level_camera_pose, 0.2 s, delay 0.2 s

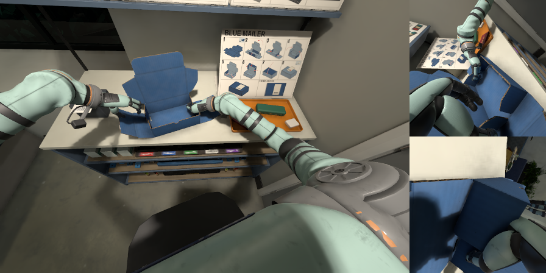R -35 497 473, -41 48 78, -86 7 -50, 0, tips 13 34 104, 18 44 106, 5 43 105. L -251 407 331, -2 98 22, -90 8 -42, 40, tips 13 -13 104, 18 -66 105, 3 -66 105. Base. Camera 531, 5 86 51, 100 -6 0
R491624368459548578414507450000t500500500i500500500m500500500 L437602333498598522410508458040t500500500i500500500m500500500 B500500500

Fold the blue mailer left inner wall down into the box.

R491626368458544579414508450000t503526486i498480489m500492495 L416607330502582557412529462040
